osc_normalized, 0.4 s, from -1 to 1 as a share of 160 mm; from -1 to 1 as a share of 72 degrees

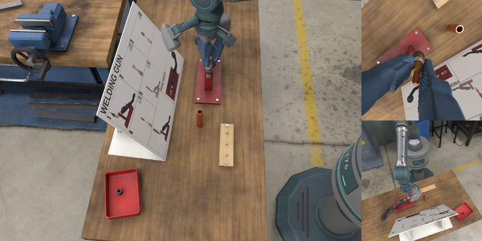R 648 -164 207, 0 0 -100, 74 67 0, 14. Base. Camera 568 440 928, 14 -47 -87, -98 -19 -6

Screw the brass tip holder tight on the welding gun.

[0.008, -0.039, -0.001, 0.000, -0.001, -0.649, 0.75, 0.000, 0.000, 0.000]
